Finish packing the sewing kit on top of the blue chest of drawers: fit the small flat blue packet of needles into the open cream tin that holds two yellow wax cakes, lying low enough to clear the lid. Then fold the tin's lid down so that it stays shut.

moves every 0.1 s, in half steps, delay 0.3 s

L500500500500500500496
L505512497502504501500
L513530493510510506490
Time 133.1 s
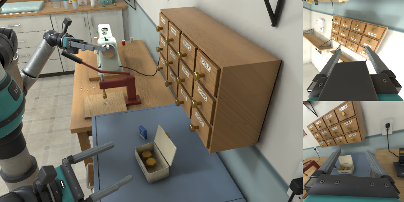C534 R480607350581506559552540425080e372633327 L445591481592507463532538587080e350633474

L524554490517518508500
L533574485521524511493
L539584482526528512500
L540590479530532513493
L540592479530532513500
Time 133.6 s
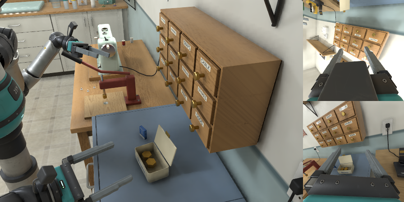C534 R480606350581506559552540425080e372633327 L449599479588515455539532586065e351632476

L543592481530532511494
L542592479529532507500
L542590479528532505495e558494518
L542588477526530506500e560496509
L541584475524526504500e561498505
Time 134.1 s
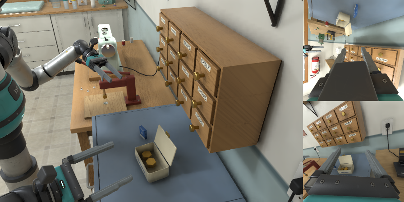C534 R480606350581506559552540425080e372633327 L460624474569538438561515578049e360628486

L541582473519522503500e557500496
L542578471515518502500e554504486
L538564472513512501500
L529548476508508500500
L517530485504504501500
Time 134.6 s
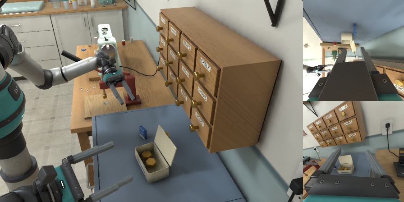C534 R480606350581506559552540425080e372633327 L471647467551553432579503562044e376628488

hold
hold
hold
L502502500
L508516492502500500500
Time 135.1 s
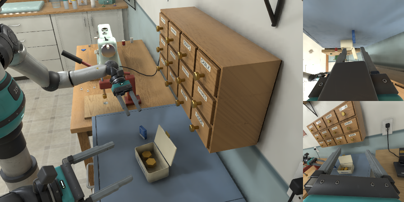C534 R480607350581506559552540425080e372633327 L477656462547557432582500557044e384628485

L516530481502500501497
L521540476503500503500
L520544474505500503496
L520542474
L517540477502500501497
L513532480502500501500
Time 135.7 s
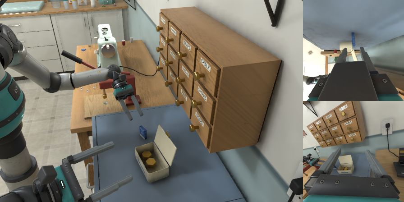C534 R480607350581506559552540425080e372633327 L480662459546559433582501557041e387629483

L511524485502500501500
L506514492
hold
hold
L500500500500500500475
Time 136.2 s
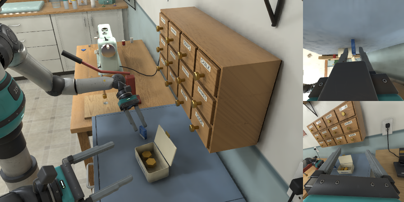C534 R480607350581506559552540425080e372633327 L484671454545561435582500557034e391631478

L500500500
hold
hold
hold
L500500500500500500497
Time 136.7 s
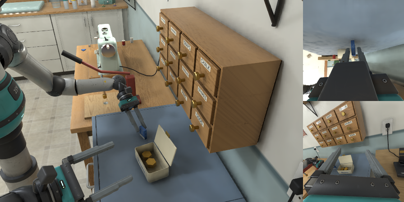C534 R480607350581506559552540425080e372633327 L484672453545561435582500557019e391631478

L500500500500500500497
L500500500500500500497
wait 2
L500478500507502494500
L500454498513504486500e481504505
L499434490525508475500
L500428477539512465500
L503440454555518457500
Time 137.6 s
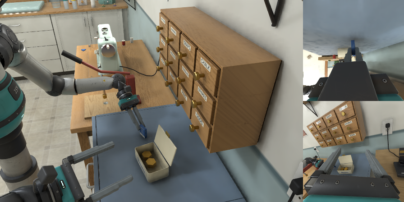C534 R480607350581506559552540425080e372633327 L484669453546562436583496556011e391631478

L504460433566524452500e482512488
L504472418574528456500e501514473
L504480418575528462500e519512468
L506486441556520475500
L504496466534512489500
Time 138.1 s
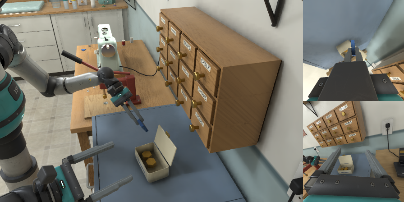C534 R480607350581506559552540425080e372633327 L484654442561567458579446528011e384632479

L502498477523510494500
L500498477522510496500
L502496475524508496500e527490499
L503496472523508494500e542470528
L503496472521510495500e568436565
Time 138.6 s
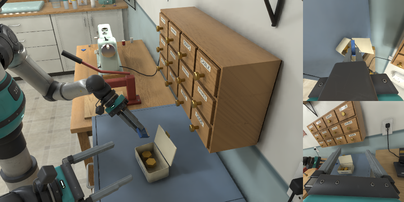C534 R480606350581506559552540425080e372633327 L485652429567570476570430490011e389634473

L501500473526512497500e592408569
L501504473533512500500e600408536
L502504467538514503500e592430495
L500502461540518502500e578452466
L503500454545522505500e579456445
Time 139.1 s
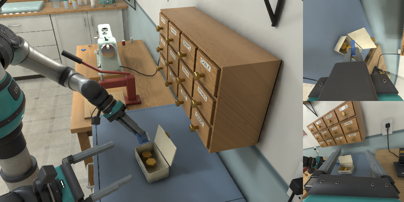C534 R480606350581506559552540425080e372633327 L486651421569572487565432467011e404622482

L509500438560530509500e601430412
L518502432572536517500e607408384
L530508447569536521500e576422384
L536514472555532523500
L538518496538524519500
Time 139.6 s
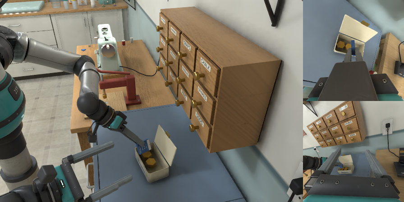C534 R480606350581506559552540425080e372633327 L488651408565576508556459428011e428605472

L535518508521514511500
L520512507510506506500
hold
hold
L501514496498502499500
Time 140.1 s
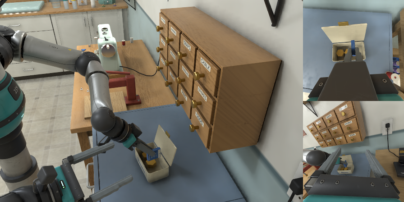C534 R480607349581507559552540425080e372633327 L497655404556579525541500409011e439593450

L502532493
L502542493500502500500
L502544493
L505542495500502500500
L504540499
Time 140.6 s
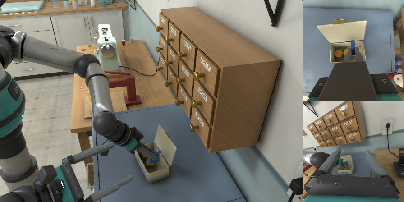C534 R480607350581507559552540425080e372633327 L498660403556579524540500408011e439594449

L502532500
L500524500500500500511
L500512502
hold
hold
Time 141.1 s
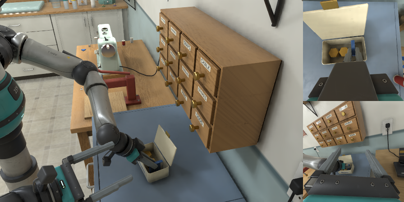C534 R480606350581506559552540425080e372633327 L498670403556579524539500408011e437599445

L500500500
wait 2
L498478499
L493456498500500500497
L496438501500504498500
L500430508501508498495e511468534
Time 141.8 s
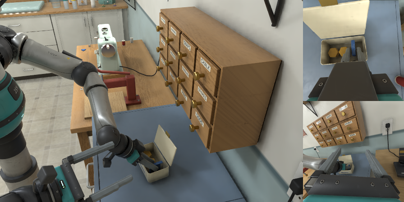C534 R480607350581506559552540425080e372633327 L498670403556579524539500408022e437600445

L513422519503514495500e509462545
L524420529502520493494e506458556
L535418539503526489500e501452568
L542422545503530489492
L553436544501530487500
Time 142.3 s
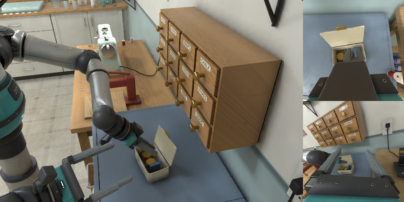C534 R480606350581506559552540425080e372633327 L499652405561577520532500405010e440592453

L557460539501528487500
L554502525502520491500
L546538511501512496500
L535552501500506498500
L527542501500504498500
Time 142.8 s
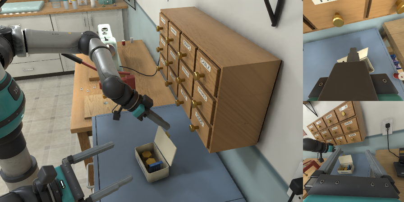C534 R480606350581506559552540425080e372633327 L512636416572569505507500400000e438581470

L515524500
hold
L500502498
hold
L498500499
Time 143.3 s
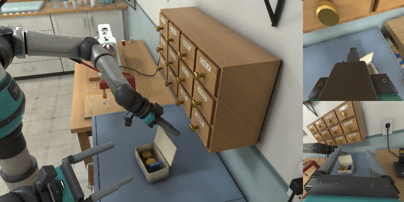C534 R480606350581506559552540425080e372633327 L520646417573568501502500400000e438586468

L483496496
L467492492
L453492487
L449494484500500498500
L444500483501500498500
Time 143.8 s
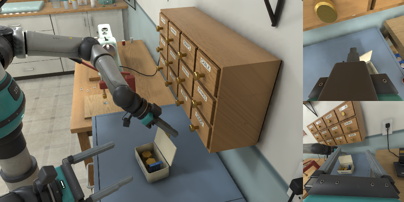C534 R480607350581506559552540425080e372633327 L517645416573568501502500400000e438586469

L442506482
L441516478500498500500
L445524477500498498500
L448532476
L455542476501500498500
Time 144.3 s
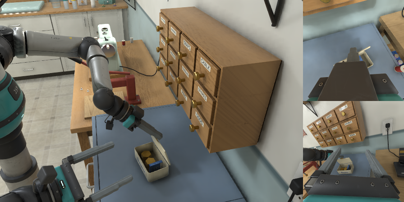C534 R480607350581506559552540425080e372633327 L503645411574567501502500400000e436587471

L464548480e506510476
L474550486500500498500e517484469
L485544491499500496500e520474466
L493538496e516478467
L498524499e511486477
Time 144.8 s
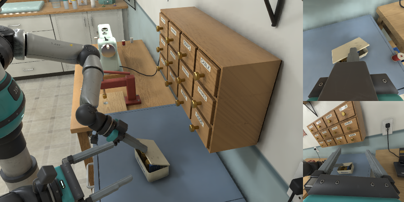C534 R480607350581506559552540425080e372633327 L491655405576565502502500400000e436593467

L500512500e505494486
L500508500e501500496
L500506500e501500496
L500506500e501500496
L500504500e501500496
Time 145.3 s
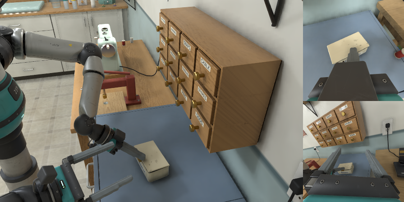C534 R480606350581506559552540425080e372633327 L489662404577564502502500400000e439588461

L500504500e501500496
L500506500e501500496
hold
hold
L488480501500500502513
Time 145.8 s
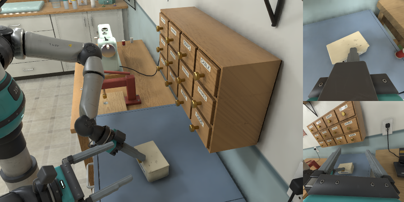C534 R480606350581506559552540425080e372633327 L489663404577564502502500400000e440588460

L475454500500500502540
L463434499500500500540
L448432499500500500540
L448440499502500500540
L459454500502500500540
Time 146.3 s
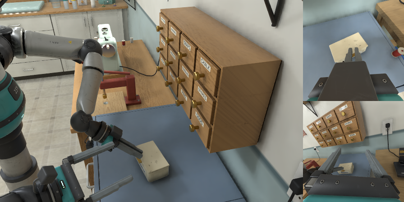C534 R480607350581506559552540425080e372633327 L486657404576564501502500400012e440585461

L478476502500500500535
L494492501
hold
hold
hold
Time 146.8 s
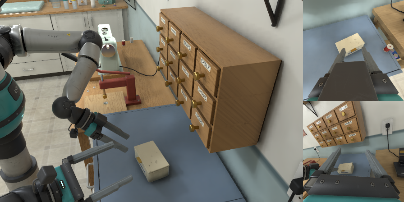C534 R480606350581506559552540425080e372633327 L476645404576565501502500400057e441578463

hold
hold
hold
hold
hold
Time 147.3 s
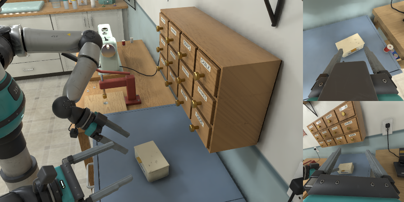C534 R480606350581506559552540425080e372633327 L476645404576564501502500400069e441578463

hold
hold
hold
hold
hold
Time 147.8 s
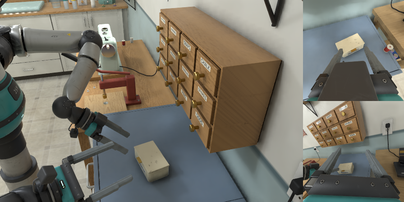C534 R480607350581506559552540425080e372633327 L476645404576564501502500400069e441578463

done
